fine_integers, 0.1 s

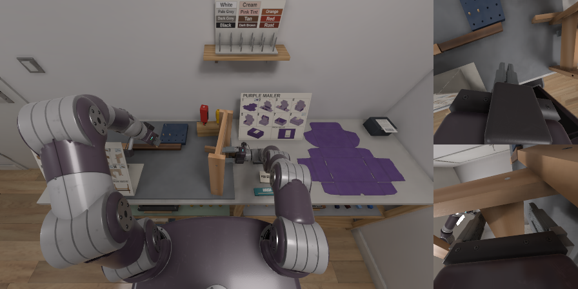R 513 -42 106, 1 100 0, -1 0 -100, 94. L 479 258 280, 33 -18 -93, -49 -87 -1, 6. Base. Head -1 53. Camera 18 -2 866, 60 -1 -80, -2 -100 0
51273,-4194,10569,-15737,193,34,9385,47877,25832,27959,28997,-7706,5691,622,0,0,0,-223,9246

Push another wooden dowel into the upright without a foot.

49265,-3696,10580,-15725,635,-478,9385,47843,25838,27990,28996,-7704,5701,44,-1,0,-1,-218,9245
